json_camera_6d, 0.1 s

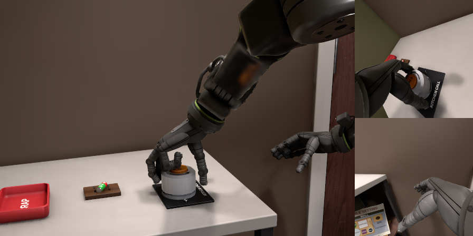R 258 99 1080, -75 65 -6, -37 -34 86, 81, tips 13 -10 103, 18 89 104, 3 90 105, -11 90 102, -24 88 86. L 4 107 818, 4 97 25, 96 3 -29, 71, tips 13 3 104, 20 -80 106, 6 -81 105, -8 -34 52, -18 -33 46. Base. Camera 1207, -2 -97 -26
{"right": {"position": [0.258, 0.099, 1.080], "rotation": [-0.543, -0.673, -0.501, -0.369, -0.345, 0.863], "gripper": 0.081, "thumb": [0.013, -0.010, 0.103], "index": [0.018, 0.089, 0.104], "middle": [0.003, 0.090, 0.105], "ring": [-0.011, 0.090, 0.102], "little": [-0.024, 0.088, 0.086]}, "left": {"position": [0.004, 0.107, 0.818], "rotation": [0.288, -0.248, 0.925, 0.957, 0.033, -0.289], "gripper": 0.071, "thumb": [0.013, 0.003, 0.104], "index": [0.020, -0.080, 0.106], "middle": [0.006, -0.081, 0.105], "ring": [-0.008, -0.034, 0.052], "little": [-0.018, -0.033, 0.046]}, "base": [0.000, 0.000, 0.000]}

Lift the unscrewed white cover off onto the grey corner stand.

{"right": {"position": [0.258, 0.098, 1.080], "rotation": [-0.543, -0.674, -0.501, -0.369, -0.345, 0.863], "gripper": 0.081, "thumb": [0.013, -0.010, 0.103], "index": [0.018, 0.089, 0.104], "middle": [0.003, 0.090, 0.105], "ring": [-0.011, 0.090, 0.102], "little": [-0.024, 0.088, 0.086]}, "left": {"position": [0.004, 0.106, 0.816], "rotation": [0.719, -0.197, 0.667, 0.695, 0.163, -0.701], "gripper": 0.071, "thumb": [0.013, 0.002, 0.104], "index": [0.020, -0.081, 0.105], "middle": [0.006, -0.081, 0.105], "ring": [-0.008, -0.034, 0.053], "little": [-0.018, -0.033, 0.048]}, "base": [0.000, 0.000, 0.000]}
